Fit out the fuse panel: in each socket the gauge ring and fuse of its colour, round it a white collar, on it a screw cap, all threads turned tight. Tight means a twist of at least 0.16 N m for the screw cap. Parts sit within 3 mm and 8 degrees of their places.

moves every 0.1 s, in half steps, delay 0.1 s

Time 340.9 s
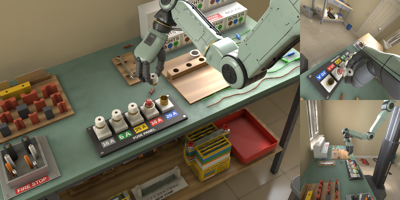C546 R488703474500600501432501427025t519534648i531578650m509578650r486551567e552654428

R478538468497452500500
R488550483497458500500
R496540493500468500500
R499522499500476500500
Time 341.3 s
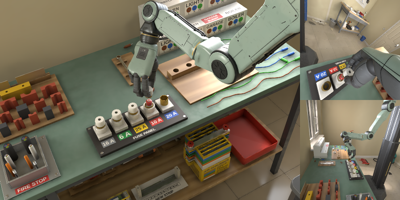C546 R485712469500600500458500409025t519534648i531578650m509578650r486551567e545651432

R500508500500488500500
hold
hold
R501500499500500500500
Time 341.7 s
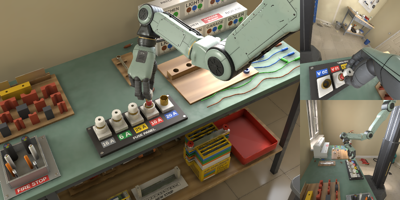C546 R485713469500600500463500407025t519534648i531578650m509578650r486551567e544650433

Rt502514496i498491497m499492497
hold
hold
R499504501
R499508501
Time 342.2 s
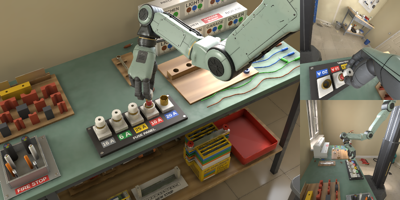C546 R485713469500600500464500407024t520533648i531577650m508577649r486551567e544650433

R500516500
R500522500
R500524500
R500524500
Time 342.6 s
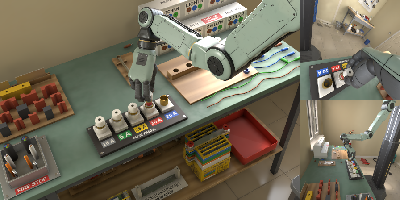C546 R485717469501600500464500407024t520533648i531577650m508577649r486551567e543649433

R501518499
R500510500501504501500
R500506500500518500500
R500502500500538500500
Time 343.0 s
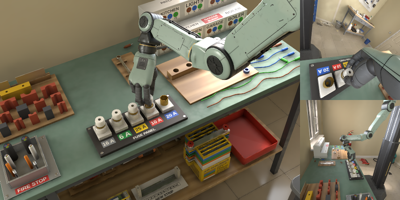C546 R484720469500600500461500408024t520533648i531577650m508577649r486551567e544650432

R500502500501562501500
R501502499501582501500
R501502499500590500500
R500502500500588500500
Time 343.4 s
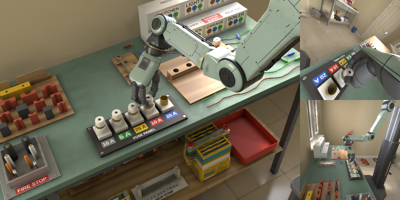C546 R485721469500600500421500439024t520533648i531577650m508577649r486551567e556658420

R500502500501584501500
R501500499501578501500
R501500499500574500500
R500502500500568500500
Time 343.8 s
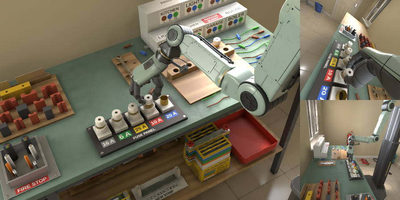C546 R485721469500600499400500496025t519533648i531577650m508577649r486551567e566662405

R501500499503562500500
R501500499503558500500
R500502500501556501500
R500500500500554500500
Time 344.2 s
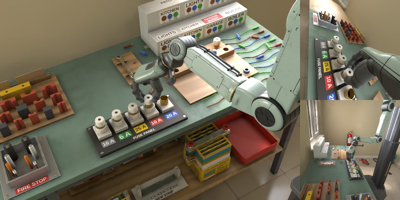C546 R484721469500600499409500541025t520533648i531577650m508577649r486551567e571663396

R500500500501550499500
R500500500501550499500
R500500500500550500500
R499500499500550500500
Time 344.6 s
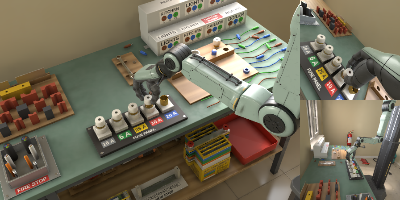C546 R484721469500600500432500573025t520533648i531577650m508577649r486551567e573664394

R499500499501552499500
R500500500501554499500
R500500500500554500500
R500500500500558500500
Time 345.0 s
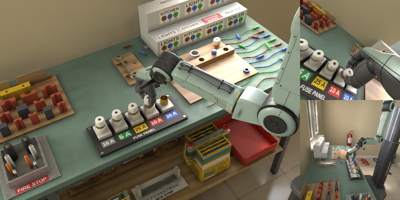C546 R484721469500600500466500594025t520533648i531577650m508577649r486551567e570663395

R500500500500564500500
R500500500500568500500
R499500499499572499500
R499500499499578499500
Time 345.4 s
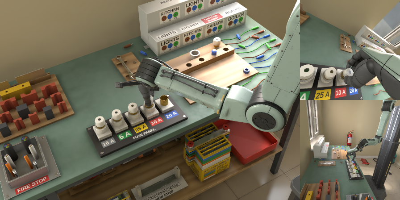C546 R484721469499600500515500599025t520533648i531577650m508577649r486551567e559662400

R499500501499576499500
R499500501499562499500
R500500500500544500500
R500498500500522500500
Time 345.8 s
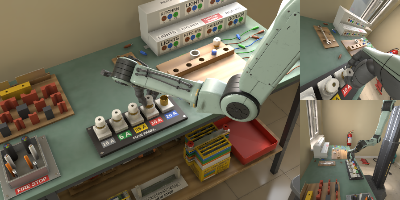C546 R484721469500600500562500579025t519533648i531577650m508577649r486551567e546658406

hold
hold
Rt501510498i499495499m500496499
Rt500502500i500499500m500499500
R500500500500502500500t500499500i500501500m500501500
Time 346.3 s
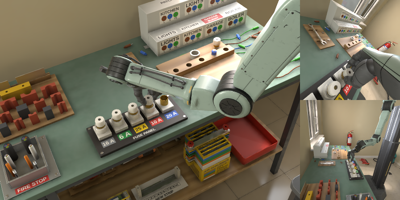C546 R484721469500600500566500575025t519533648i531577650m508577650r486551567e545658406

R500500500500498500500
R500500500499478499500t500499500i500501500m500501500
R500498500499456501500i500501500m500501500
R500498500499438501500t500497500i500503500m500503500
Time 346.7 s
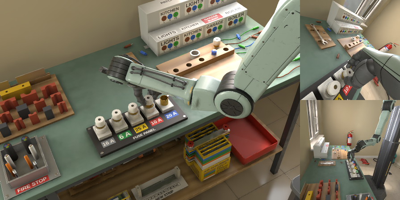C546 R484721469501600500557500582029t519531649i531579650m508579650r486551567e549660404

R501496499500424500500
R501496499501422501500
R500500500501428501500t500501500i500501500m500502500r500498505
R500500500501432501500t500501500i500501500r500499506
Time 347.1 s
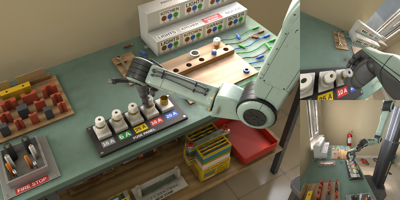C546 R484720469501600500506500600034t519528649i531582650m508582650r486551568e564663398

R500500500500436503500i500501500r500499506
R500500500500440503500i500501500r500499507
R503502500499444501500
R503502500499446501500m501500500r500499504
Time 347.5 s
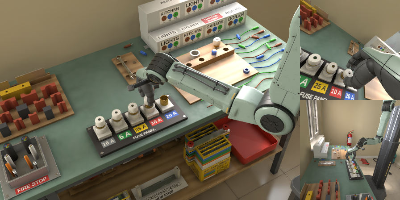C546 R484720469501600500459500591035t519529649i531583650m508583650r486549577e572663395

R500500500501448501500
R500500500501450501500r500500501
R500500500499450501500
R501500501499450501500
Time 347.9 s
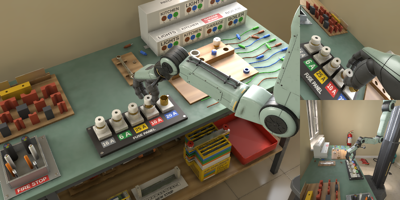C546 R484720469500600500427500568035t519529649i531583650m509583650r486548579e573664394

R501500501500448500500
R500502500500446500500
R499500501500446500500
R500500503500442500500
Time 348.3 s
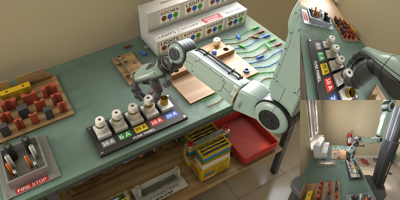C546 R484720469500600500406500534035t519529649i531583650m509583650r486549579e570663399

R501500501499436499500
R500500500499434499500
R499500501499428499500
R501500501499422499500
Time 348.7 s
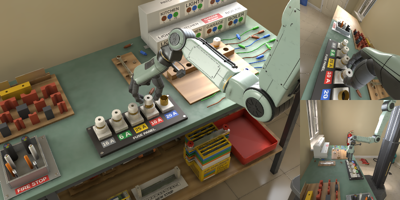C546 R484720469500600500401500485035t519529649i531583650m509583650r486549579e562661411

R501500501499418499500
R499502501499414499500
R499502501499414499500
R500500500499428499500
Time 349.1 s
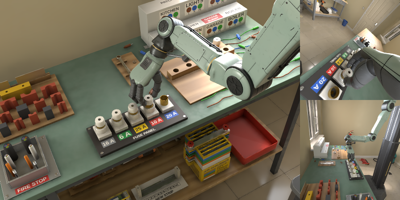C546 R484720470499600500429500429035t519529649i531583650m509583650r486549579e550654427

R500500500499448499500
R499500499500474497500
R500500497500492497500
hold
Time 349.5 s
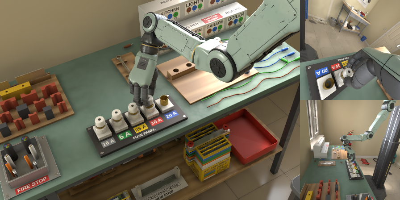C546 R484720469500600500456500410035t519529649i531583650m509583650r486549579e545650432

R501500501
Rt500502500i500498500m500498500
Rt500505500i500495500m500495500
hold
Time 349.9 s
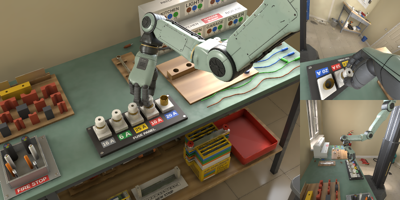C546 R484721469500600499456500410032t519530649i531582650m509582650r486549579e545650432

Rt500499500i500495500m500495500
R500500500501506501500t500504499i499498499m500498499
R500500500500524500500t501512497i499495498m499495498r500500498
R500500500500544500500t502520495i499492498m499493497r500500496
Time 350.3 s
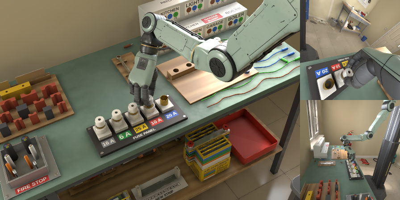C546 R484721469500600500452500412028t519531649i531579650m509578650r486549579e546652431

R500500500500566500500t503521495i499491498m499492497
R501500499501584501500t503520494i498490497m500492497r500500497
R500500497501588501500r500500497
R500500497501582501500r500500497
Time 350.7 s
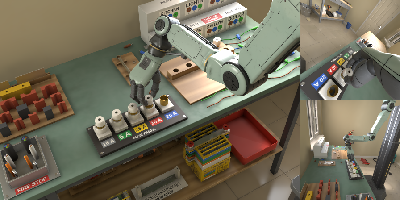C546 R485721470500600500414500450025t519534648i531578650m508577649r486549575e558659417

R499500499500578500500r500501497
R499500499500574500500t504520495r500501497
R499500499503568500500
R499500499503564500500i499491498r500501497
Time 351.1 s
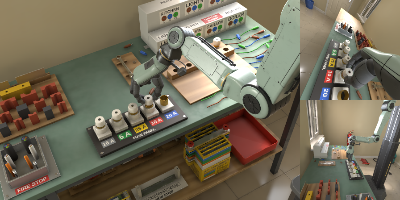C546 R485721469500600499400500506025t518533648i531578649m508577649r486550571e567663403

R499500499503560500500
R499500499503556500500
R499500499501552501500r500501499
R497500500500552500500
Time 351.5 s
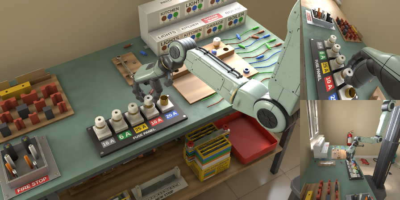C546 R485721469500600499413500549025t518534648i531578650m508577649r486551568e572663395

R497500500501550499500
R497500500501550499500
R497500500501550499500
R497500500501552499500
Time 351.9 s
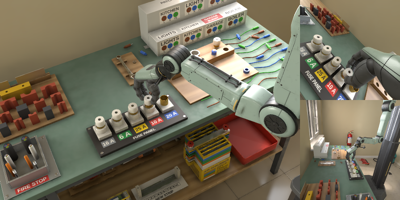C546 R485721469500600499438501578025t518534648i531578650m508577649r486551568e573664394

R497500500501554499500
R497500500501554499500
R497502500501558499500
R497502500500564497500
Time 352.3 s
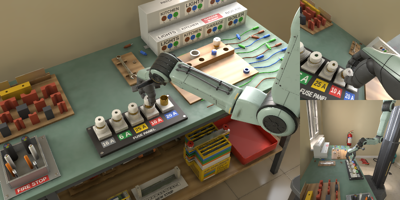C546 R485721469499600500474500597025t518534648i531578650m508577649r486551568e569663396

R497500500500566497500t506520494i498490497
R496502502500570497500
R496502502500576497500
R496500502500576497500
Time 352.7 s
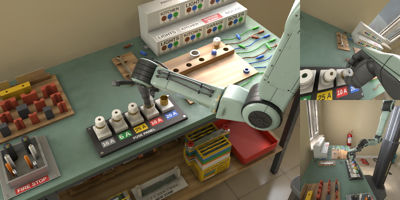C546 R485721469499600500526500596025t518533648i531577650m508577649r486551568e556661401

R496500502500566497500
R496500502500550497500
R497500503499528499500
R499500501
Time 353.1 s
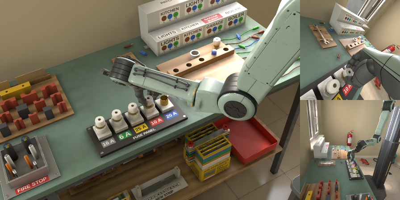C546 R484721469500600501565500576024t518534648i531578650m508577649r486551568e545658406

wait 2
Rt504514496i499493498m500495498
Rt501504499i500498499m500498499
Rt500499500i500501500m500501500
R497500503499498499500
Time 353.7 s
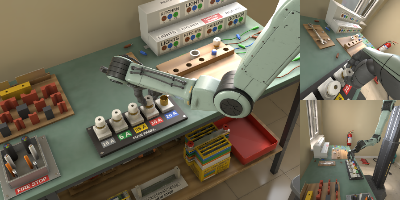C546 R484721469500600500566500575027t518532648i531579650m508578649r486551568e545658406

R497498500499480499500i500501500m500501500
R497498500500456500500t501500500i500501500m500501500
R500496500500436500500t500497500i500503500m500503500
R501496501500424500500t500497500
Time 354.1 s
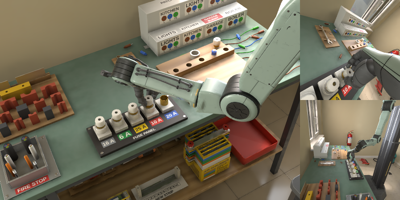C546 R484721469500600499541501591031t519531648i531580650m508581650r486551568e553661403

R503496500501422501500m500502500
R501498499501428501500t501499500r500498504
R501500499501432501500t501500500r500497507
R501502501500436500500r500497508
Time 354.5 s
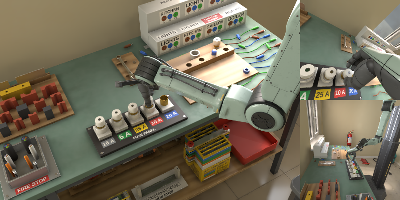C546 R484720469501600500486500599034t519529648i531582650m508583650r486549572e567663397

R501502501499440501500i499501500r500499507
R500502500499444501500
R501502499501448501500r500501503
R501500499501448501500
